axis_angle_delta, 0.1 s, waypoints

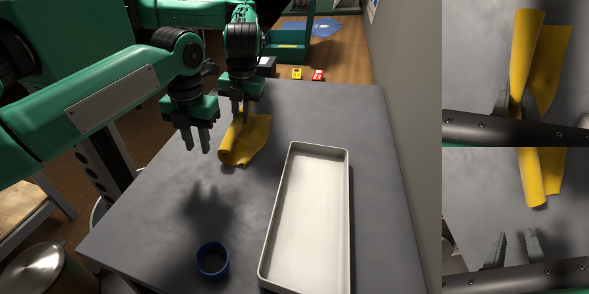R 531 -160 85, 0 0 -100, 100 0 0, 30. L 569 19 50, -6 0 -100, 100 1 -6, 17. Camera 767 -495 417, -36 67 -65, 92 39 -10

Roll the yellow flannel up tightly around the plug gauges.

right position: 0.0 0.1 0.0; rotation: 0.22 0.97 -0.02 0.5
left position: -3.6 0.1 -2.2; rotation: 0.03 1.00 -0.01 2.6; gripper: 0.9
